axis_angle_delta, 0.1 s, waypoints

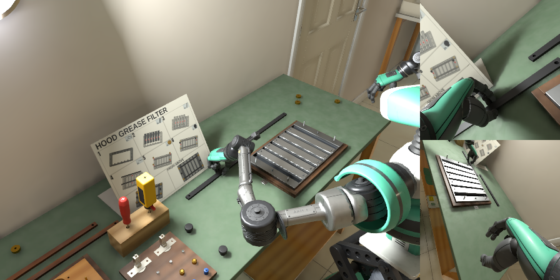R 469 -406 152, 0 0 -100, 63 78 0, 40, tips 14 20 124, 24 74 126, 7 75 125, -10 40 66, -21 40 59. L 571 345 15, 0 1 -100, -97 -26 0, 14, tips 15 -31 125, 24 -60 125, 7 -60 126, -10 -40 64, -21 -39 58. Base. Camera -284 938 991, 66 -42 -62, -53 -85 1

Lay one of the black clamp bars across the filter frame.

right position: 0.0 0.1 0.0; rotation: 0.18 -0.14 0.97 0.3; gripper: 3.9; thumb: 0.0 0.0 0.0; index: 0.0 0.0 0.0; middle: 0.0 0.0 0.1; ring: 0.0 0.0 0.0; little: -0.1 0.0 -0.1
left position: 0.0 0.0 0.3; rotation: 0.11 -0.05 -0.99 0.8; gripper: 0.0; thumb: 0.0 -0.9 -0.2; index: 0.0 0.3 -0.1; middle: 0.0 0.4 -0.2; ring: 0.0 0.0 -0.3; little: 0.1 0.0 -0.4
base: 0.0 -0.1 0.0
